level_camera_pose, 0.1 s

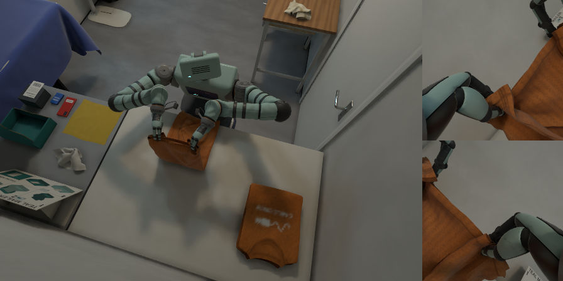R -233 1018 481, -5 83 -56, -8 -56 -82, 0, tips 12 30 105, 18 41 105, 3 42 107. L -71 1018 433, -27 83 -50, 39 57 73, 0, tips 13 -28 105, 19 -41 105, 7 -40 106. Base. Camera 1315, 1 91 42, 100 -1 0
R442755370495583444492444418000t500500500i500500500m500500500 L482754358473583450539557573000t500500500i500500500m500500500 B500500500

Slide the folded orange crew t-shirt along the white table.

R442755370495583444492444417000t503528488i497483492m501489493 L482755358474583450539556573000t503472489i496518490m497509495
